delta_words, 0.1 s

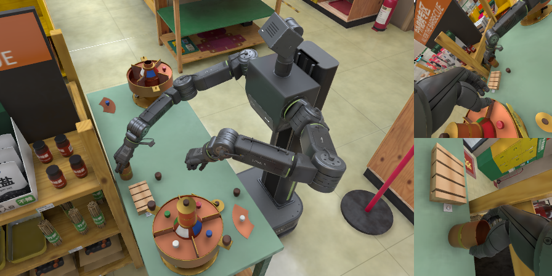R -355 1095 837, -31 94 14, -38 1 -92, 52, tips 12 6 104, 20 70 105, 5 70 105, -8 34 49, -18 33 44. L -23 857 652, 0 100 0, 94 0 -35, 10, tips 12 -28 104, 20 -51 105, 6 -51 105, -9 -34 56, -19 -34 49. Base. Camera 1170, 1 74 68, 100 -1 0

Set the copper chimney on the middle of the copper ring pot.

R up 11 away 2 close 15t501525496i499486498m500488497r500501498l500500500 L right 0 open 1t500501500i500500500m499500500r500500499l500500499 B500500500
